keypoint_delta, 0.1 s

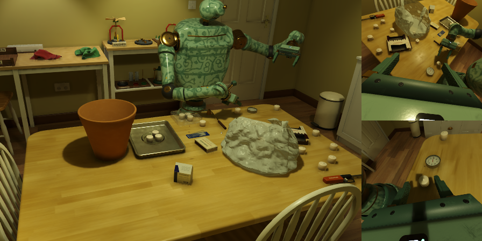R 357 729 1795, 57 57 59, 72 0 -70, 62. L 630 490 1858, -46 58 -67, -83 -1 56, 110. Base. Camera 810, 2 43 90, 100 -4 0

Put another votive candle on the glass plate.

R514519510499499502501499504 L499500500 B500500500
